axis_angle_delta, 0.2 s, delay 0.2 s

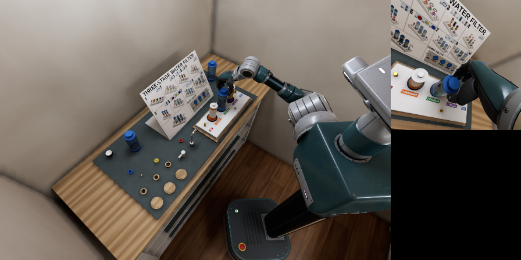R 242 -557 189, -1 1 -100, 67 -75 -1, 48, tips 15 16 125, 21 79 126, 4 79 126, -13 78 122, -28 81 110. Base. Camera 429 215 954, -2 -57 -82, -100 5 0

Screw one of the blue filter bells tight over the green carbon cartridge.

position: 0.0 -0.1 0.0; rotation: 0.00 -0.01 1.00 47.9; gripper: 4.6; thumb: 0.0 0.0 0.0; index: 0.0 -0.1 0.0; middle: 0.0 -0.2 -0.1; ring: 0.0 0.0 0.0; little: 0.0 0.0 0.0
base: 0.0 0.0 0.0
